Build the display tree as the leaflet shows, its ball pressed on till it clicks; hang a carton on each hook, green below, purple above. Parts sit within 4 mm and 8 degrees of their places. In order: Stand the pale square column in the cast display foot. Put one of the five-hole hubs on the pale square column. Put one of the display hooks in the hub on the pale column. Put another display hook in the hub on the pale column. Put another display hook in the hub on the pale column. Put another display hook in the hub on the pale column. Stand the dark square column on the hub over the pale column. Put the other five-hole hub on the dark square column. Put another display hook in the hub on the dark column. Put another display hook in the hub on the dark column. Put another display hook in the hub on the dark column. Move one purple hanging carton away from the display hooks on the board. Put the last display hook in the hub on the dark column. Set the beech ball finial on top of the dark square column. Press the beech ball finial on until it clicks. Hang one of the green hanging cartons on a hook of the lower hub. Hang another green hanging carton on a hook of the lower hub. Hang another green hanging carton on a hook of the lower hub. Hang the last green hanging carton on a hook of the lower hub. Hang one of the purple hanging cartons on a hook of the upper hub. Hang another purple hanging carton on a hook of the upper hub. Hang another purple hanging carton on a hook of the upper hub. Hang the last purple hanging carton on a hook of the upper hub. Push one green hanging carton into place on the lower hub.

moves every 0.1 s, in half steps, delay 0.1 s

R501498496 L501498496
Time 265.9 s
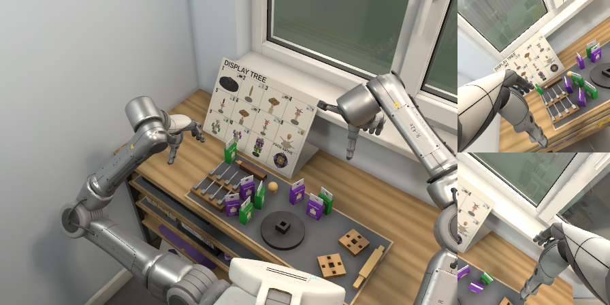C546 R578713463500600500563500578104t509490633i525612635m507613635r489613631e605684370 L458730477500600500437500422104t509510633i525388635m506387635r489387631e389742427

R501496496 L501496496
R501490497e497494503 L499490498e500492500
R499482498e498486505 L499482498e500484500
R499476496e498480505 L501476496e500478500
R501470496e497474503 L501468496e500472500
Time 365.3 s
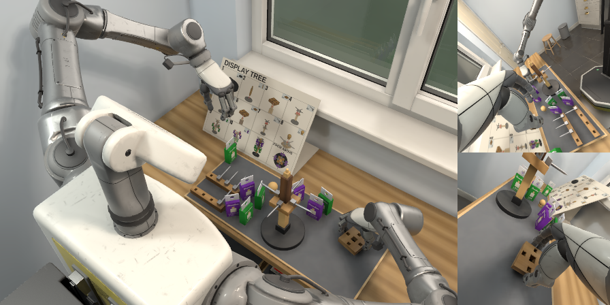C546 R581787434501600500439501579061t512513634i525590635m507590635r489544566e589707333 L482710496500600500423500564040t514477634i525421635m507422635r489456572e393626482

R465398506500496500500t501523497r500501497
R464396507500494500500t501523497r500501497
R465396508t501523497r500501498
R465396508500496503500t501523497r500501498
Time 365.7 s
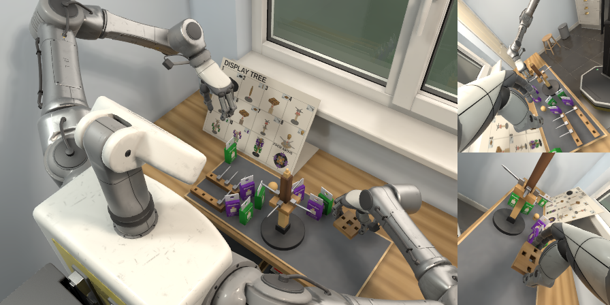C546 R574763436502600501437501577060t512513634i525590635m507590635r489545562e595696331 L482710496500600500423500564040t514477634i525421635m507422635r489456572e393626482

R462394508500496503500t501523497r500501499
R460396508498494501500t501523497r500501499
R458398509498494501500t501523497
R454400510498494501500t501523497
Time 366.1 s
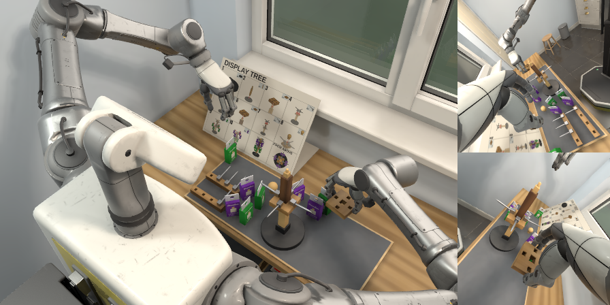C546 R567744437502600501435501576060t512513634i525590635m507590635r489546560e597689333 L482710496500600500423500564040t514477634i525421635m507422635r489456572e393626482

R448402513501494502500t501523497e507452536
R444406514501494502500t501523497
R438412513500492500500t501523496
R429418515498492501500t501523496
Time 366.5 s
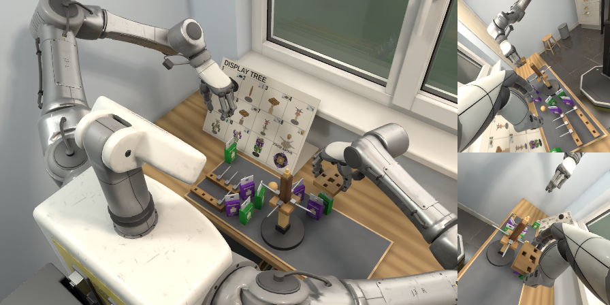C546 R556723440501600501432500573060t512513634i525590635m507590635r489546560e599679339 L482710496500600500423500564040t514477634i525421635m507422635r489456572e393626482

R419440519498490501500t500523497
R407468523501488502500t500522497
R412498522501490502500t500522497
R430522517501492502500t500523497
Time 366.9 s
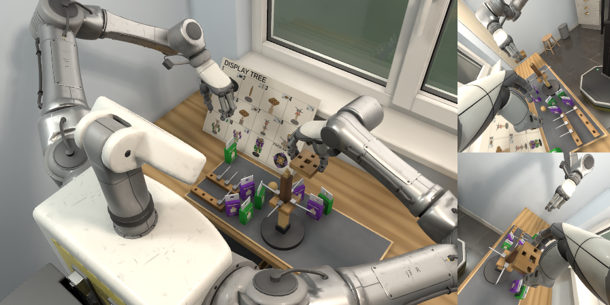C546 R538711445501600501426500567060t512513634i525590635m507590635r489546560e596674352 L482710496500600500423500564040t514477634i525421635m507422635r489456572e393626482

R457524508t500523497
R482512500t500523497
Rt500523497
Rt500523497
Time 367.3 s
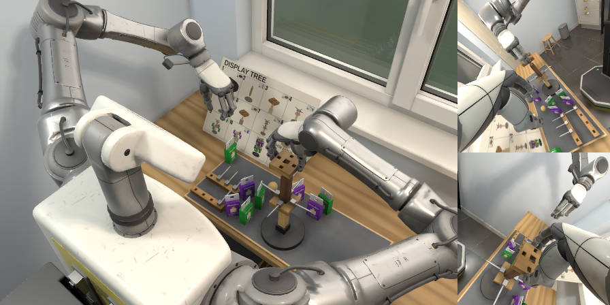C546 R528715448501600501424500565060t512513634i525590635m507590635r489546560e593677358 L482710496500600500423500564040t514477634i525421635m507422635r489456572e393626482

Rt500523497
Rt500523497
Rt500523497m500489498
Rt500523497
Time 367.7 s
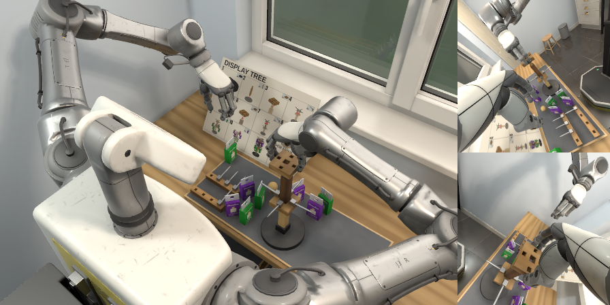C546 R528715448501600501424500565060t512513634i525590635m507590635r489546560e593678358 L482710496500600500423500564040t514477634i525421635m507422635r489456572e393626482

Rt500523496
R502498493t500523496
Rt500523497
R502500496t500522497
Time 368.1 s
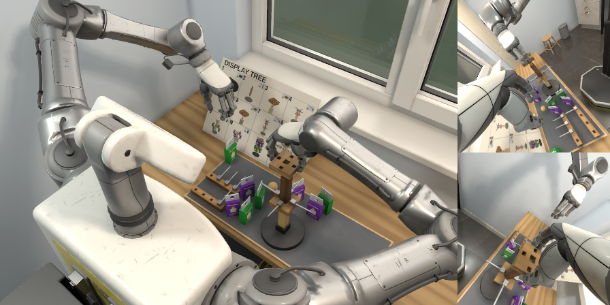C546 R528715447500600501424500565060t512513634i526590635m507590635r489546560e593678358 L482710496500600500423500564040t514477634i525421635m507422635r489456572e393626482

Rt500522497
Rt500522497
Rt500522497
R503502495499500498500t500522497
R505506493t500522497
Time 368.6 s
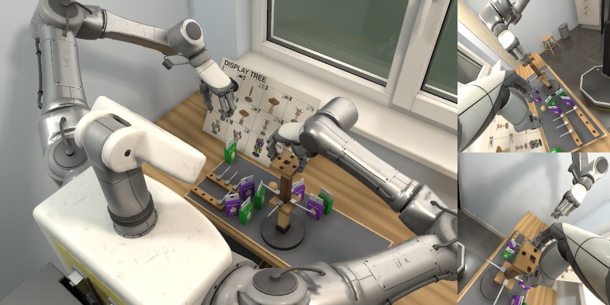C546 R529715447501600501424500565060t512513634i526590635m507590635r489546560e593678358 L482710496500600500423500564040t514477634i525421635m507422635r489456572e393626482

R503510495t500522497
R500512494498500501500t500522497
R499518496t500522497
R500526497t500522497
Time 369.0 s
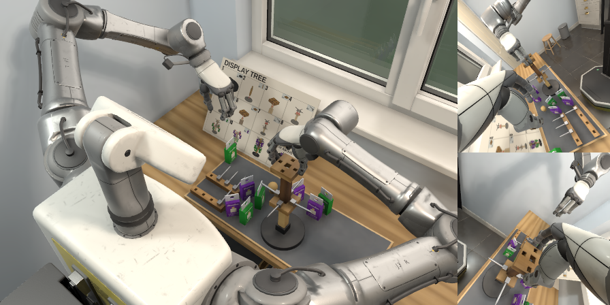C546 R529718447501600500424501565060t512513634i526590635m507590635r489546560e593679357 L482710496500600500423500564040t514477634i525421635m507422635r489456572e393626482

R500528497t499522497
R500526497t499522497
R499516496t499522497
R499504496502500499500t499523496
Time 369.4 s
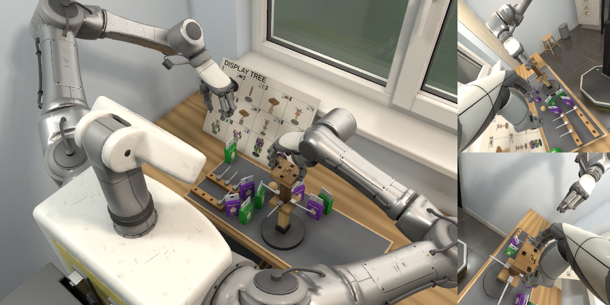C546 R529724447500600499424501565060t512513634i526590635m507590635r489546560e592682357 L482710496500600500423500564040t514477634i525421635m507422635r489456572e393626482

Rt499523496
Rt499523496
Rt499522497
Rt499522497 Lt500503501i500495502m499504498
R502500496t499522497 Lt498513502i498484503m498518486
Rt499522497 Lt496524501i495477501m498529467
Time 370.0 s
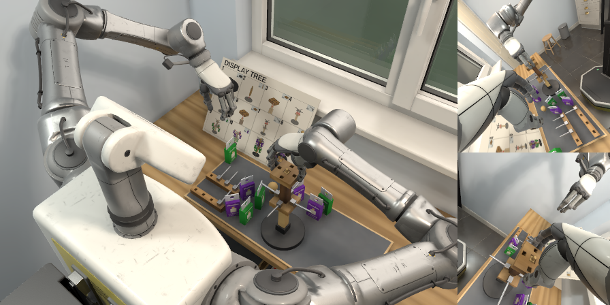C546 R529724447501600500424501565060t512513634i526590635m507590635r489546560e592683357 L482710496500600500423500564041t514478634i525420636m507422635r489456572e393626482

Rt499522497 Lt496527498i493474497m500526457
Rt499522497 Lt497520497i493482497m501513465
Rt499522497 Lm501503481
Rt499522497 Lm501501493
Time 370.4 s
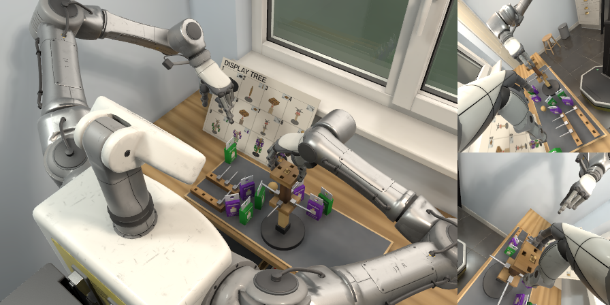C546 R529724447501600500424501565060t512513634i526590635m507590635r489546560e592683357 L482710496500600500423500564071t509508634i517388635m506454587r489456572e393626482

Rt499522497 Lm500499495
Rt499517498i500491500m500492499 Lt501497501i500502501
Rt500506500i500497500m500497500 L500506497500510500500t501493501i500505501
R500498497t500499500i500501500m500501500 L500514497500522500500t502490501i500508501
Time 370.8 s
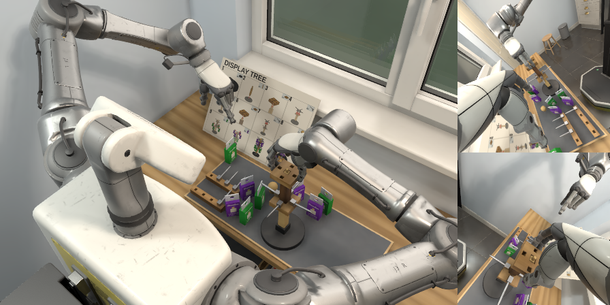C546 R529724447501600500424501565061t512513634i526590635m508590635r489546560e592683357 L482710496500600500424500565071t509509633i516390635m506453581r489456572e394626482

L500522497500534500500t502489500i500510500
Ri500501500m500501500 L499530498498542501500t502491500i500510500
Rt500499500i500501500m500501500 L499534498501548502500t502491500i500510500
R500494497t500498500i500503500m500503500 L497534497501552502500t502491500i500510500
